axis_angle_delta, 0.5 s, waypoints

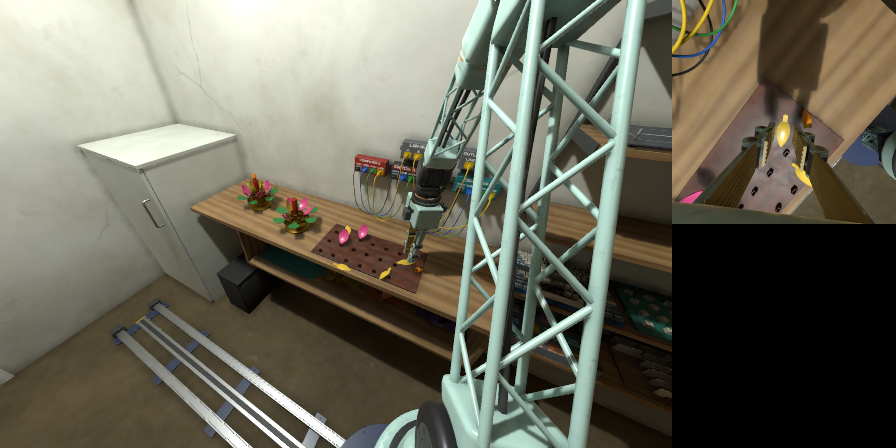R 562 -310 66, 0 0 -100, -95 32 0, 36. Base. Head -20 37. Camera 62 181 682, 75 -27 -60, -34 -94 0

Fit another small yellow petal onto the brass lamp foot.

position: 0.0 0.0 -3.5; rotation: 0.02 0.05 -1.00 1.2
base: 0.0 0.0 0.0
